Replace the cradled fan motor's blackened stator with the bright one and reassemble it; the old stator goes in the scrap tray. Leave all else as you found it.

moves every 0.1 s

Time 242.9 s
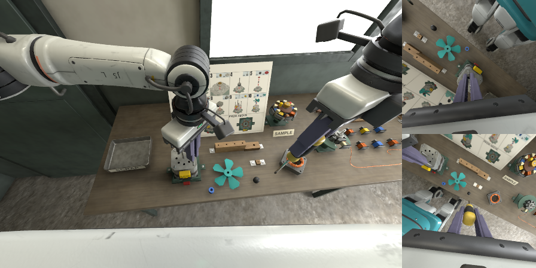C554 R552572293500600500590500543029e622523271 L490600302497600498439497421007e417529302 E499554

L500502500
L500502500
L500503500
L500503500
L500503500
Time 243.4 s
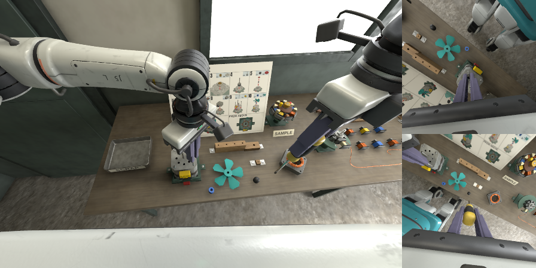C554 R552572293500600500590500543029e622523271 L490602302497600498439497421007e417529302 E499554

L500503500
hold
hold
hold
L500502500
L500505500
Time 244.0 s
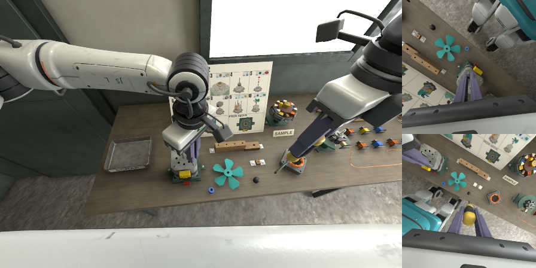C554 R552572293500600500590500543029e622523271 L489603302497600498439497421007e417530302 E499554

L500508500
L500509500
L500509500
L500508500
L500508500
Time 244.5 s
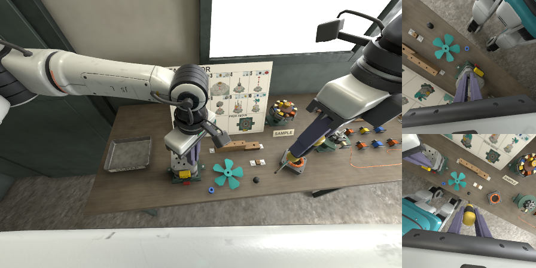C554 R552572293500600500590500543029e622523271 L489608302497600498439497421007e417532302 E499554

L500507500
L500506500
L500505500
L500504500
L500504500
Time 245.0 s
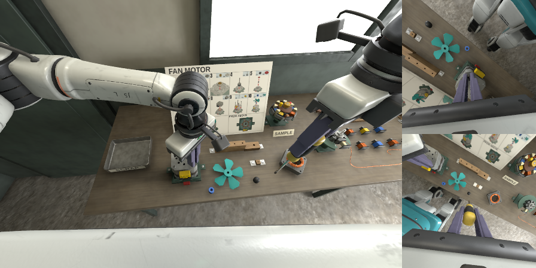C554 R552572293500600500590500543029e622523271 L490611302497600498439497421007e417534302 E499554

L500503500
hold
hold
L500500500
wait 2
L500502500
L500504500
L500505500
